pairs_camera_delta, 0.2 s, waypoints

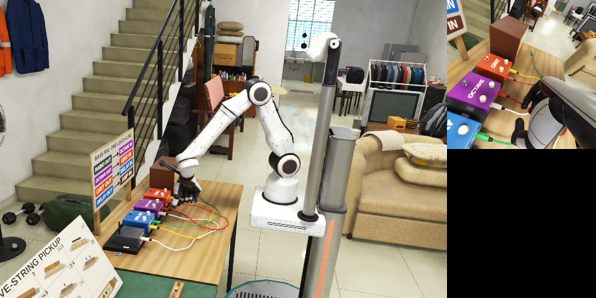R -221 277 1649, -32 94 14, 26 -6 96, 13, tips 24 42 154, 25 91 157, 9 62 106, -14 57 94, -30 55 85. Base. Camera 910, 6 -94 -33

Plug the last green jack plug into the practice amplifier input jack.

position x=+21 y=-18 z=+39 rotation rx=+0.6 ry=+9.7 rz=+1.3 grip=-1 thumb thumb_x=+0 thumb_y=+0 thumb_z=+0 index index_x=+0 index_y=+0 index_z=+0 middle middle_x=+0 middle_y=+0 middle_z=+0 ring ring_x=-1 ring_y=+1 ring_z=-1 little little_x=+0 little_y=+0 little_z=+0 | base forward=+0 left=+0 turn_left=+0.0
